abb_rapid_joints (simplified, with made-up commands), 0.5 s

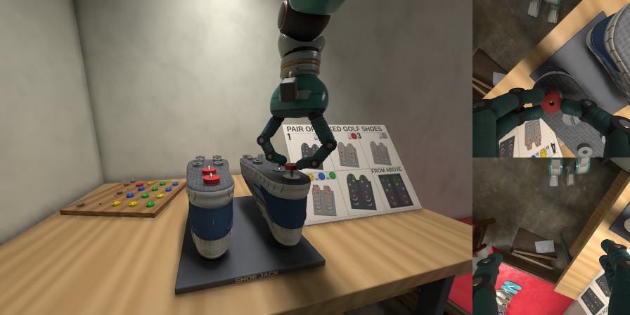R joints 105 60 -49 105 110 -114 -15, 412 -151 347, 0 0 -100, 1 100 0, 126, tips 0 -75 146, 12 74 147, -12 74 147. L joints 147 -24 138 112 76 78 53, 435 193 188, -1 0 -100, -24 97 0, 18, tips 0 19 129, 12 -16 131, -12 -16 131. Torso joints 458. Base. Head 46 11. Camera 171 67 259, 68 70 -19, 72 -70 0
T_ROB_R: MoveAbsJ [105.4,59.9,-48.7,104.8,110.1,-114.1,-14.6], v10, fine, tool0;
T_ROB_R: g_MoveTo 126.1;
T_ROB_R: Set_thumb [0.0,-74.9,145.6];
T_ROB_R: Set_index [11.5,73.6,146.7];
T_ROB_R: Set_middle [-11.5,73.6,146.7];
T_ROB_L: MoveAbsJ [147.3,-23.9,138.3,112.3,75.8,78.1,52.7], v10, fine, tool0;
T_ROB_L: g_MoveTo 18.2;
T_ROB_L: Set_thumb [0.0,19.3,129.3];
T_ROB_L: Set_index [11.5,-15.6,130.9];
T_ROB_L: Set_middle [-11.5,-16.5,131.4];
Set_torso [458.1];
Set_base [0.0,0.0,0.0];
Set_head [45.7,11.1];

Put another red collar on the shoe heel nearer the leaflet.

T_ROB_L: MoveAbsJ [146.9,-24.1,138.5,112.5,76.4,77.7,52.5], v20, fine, tool0;
T_ROB_L: g_MoveTo 3.6;
T_ROB_L: Set_thumb [0.0,16.0,127.3];
T_ROB_L: Set_index [11.5,-12.1,129.7];
T_ROB_L: Set_middle [-11.5,-14.0,130.1];
Set_base [0.1,0.0,0.0];
